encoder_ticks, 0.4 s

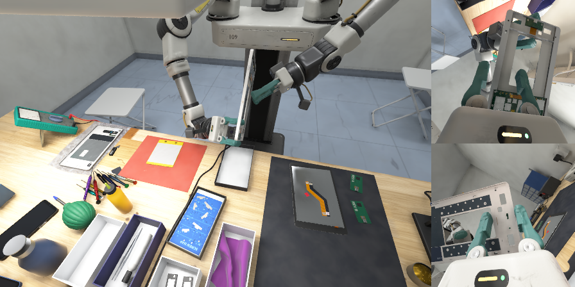R joints 23 100 34 69 -90 -83 -120, 550 -10 164, 46 77 45, 71 -1 -71, 38. L joints 49 58 49 129 108 24 118, 441 24 208, 45 -77 -45, 71 0 70, 46. Torso joints 710. Camera 915 63 513, -65 -24 -72, -29 96 -5
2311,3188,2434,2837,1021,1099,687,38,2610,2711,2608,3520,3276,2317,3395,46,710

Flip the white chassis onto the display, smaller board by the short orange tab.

2312,3187,2434,2839,1021,1099,687,25,2554,2735,2592,3486,3337,2321,3351,46,710
